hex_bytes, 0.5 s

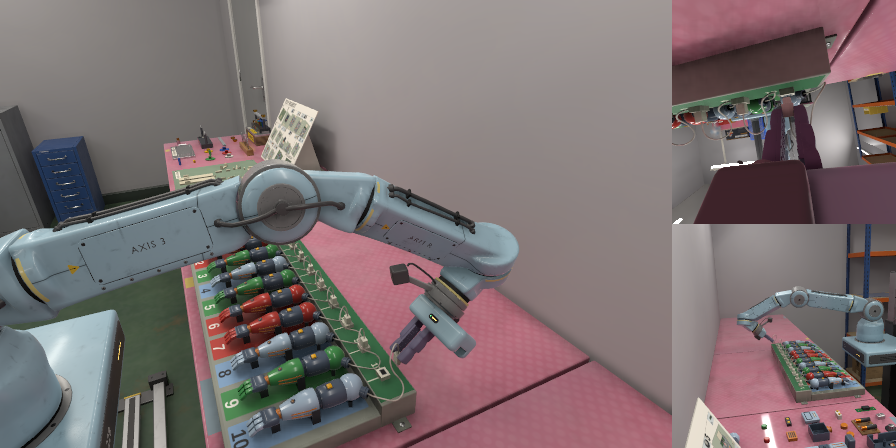R 86 436 455, -69 66 -31, 41 0 -91, 11. Base. Camera 492, -1 44 90, 100 3 0

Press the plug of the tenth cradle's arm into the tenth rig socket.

7E07FC82080B7D47E3FFF800800800
